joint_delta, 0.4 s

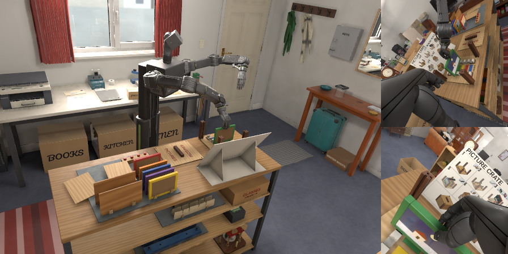R joints 103 7 -124 84 67 -67 114, 593 -19 158, 2 3 -100, 90 -43 0, 9, tips 13 27 105, 18 49 106, 4 49 105, -10 47 102, -23 44 92. L joints 106 69 -92 85 124 -80 -53, 508 345 341, 0 0 -100, -35 94 0, 81, tips 13 10 103, 18 -89 104, 3 -90 105, -11 -90 102, -24 -88 86. Torso joints 825. Base. Camera 1178 -1653 1079, -41 77 -48, 86 51 9

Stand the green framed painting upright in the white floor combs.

R482495494491485507509491t499516494i498491497m499498499r500496499l500500500 L500501500501500500500500
